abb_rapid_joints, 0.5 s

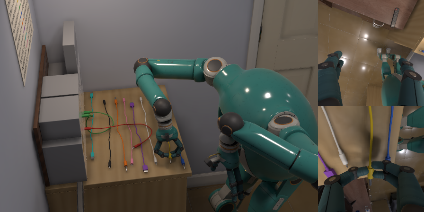R joints 91 64 -67 131 88 -77 -75, 362 -98 34, -6 20 -98, -94 31 13, 5, tips 0 -13 128, 12 8 130, -12 10 130. L joints 110 101 -54 123 -60 105 -35, 366 311 262, 0 0 -100, 0 -100 0, 126, tips 0 75 145, 12 -74 147, -12 -74 147. Torso joints 402. Base. Camera 980 1171 1305, -33 -74 -58, -91 42 -1
T_ROB_R: MoveAbsJ [90.9,64.2,-66.9,130.6,87.8,-77.5,-74.9], vmax, fine, tool0;
T_ROB_R: g_MoveTo 4.8;
T_ROB_R: Set_thumb [0.0,-12.9,128.1];
T_ROB_R: Set_index [11.5,8.2,129.8];
T_ROB_R: Set_middle [-11.5,9.8,130.2];
T_ROB_L: MoveAbsJ [110.2,100.7,-53.5,122.5,-60.5,105.2,-35.3], vmax, fine, tool0;
T_ROB_L: g_MoveTo 126.1;
T_ROB_L: Set_thumb [0.0,75.1,145.4];
T_ROB_L: Set_index [11.5,-74.0,146.6];
T_ROB_L: Set_middle [-11.5,-74.0,146.6];
Set_torso [402.0];
Set_base [0.0,0.0,0.0];

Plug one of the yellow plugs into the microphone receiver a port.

T_ROB_R: MoveAbsJ [96.2,76.1,-63.2,127.4,90.6,-81.7,-58.0], vmax, fine, tool0;
T_ROB_R: g_MoveTo 0.0;
T_ROB_R: Set_thumb [0.0,4.2,118.1];
T_ROB_R: Set_index [11.5,-6.3,121.1];
T_ROB_R: Set_middle [-11.5,-7.7,120.5];
T_ROB_L: MoveAbsJ [110.1,100.7,-53.6,122.5,-60.6,105.1,-35.4], vmax, fine, tool0;
Set_base [0.0,-0.1,0.0];
